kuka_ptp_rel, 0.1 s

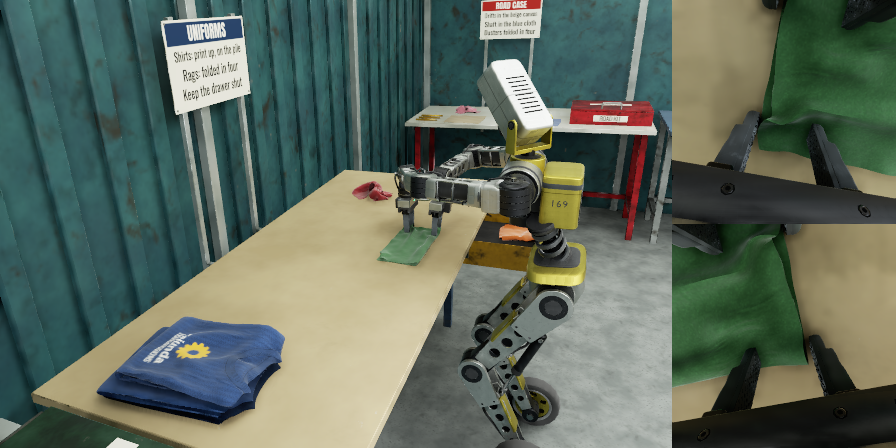R joints 74 43 -86 124 73 -89 80, 350 -122 833, 7 3 -100, 2 -100 -3, 49. L joints 87 -15 -99 51 95 -85 -114, 454 -119 834, -6 3 -100, -1 100 3, 49. Torso joints 349. Base. Camera -102 1711 1620, 40 -84 -37, -91 -41 -5

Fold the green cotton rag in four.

R: PTP_REL {A1 0.12, A2 -0.42, A3 -0.12, A4 -0.05, A5 -0.05, A6 -0.40, A7 0.37}
R: GRIP(45.2)
L: PTP_REL {A1 0.05, A2 -0.06, A3 -0.07, A4 -0.05, A5 0.03, A6 -0.38, A7 -0.01}
L: GRIP(44.8)
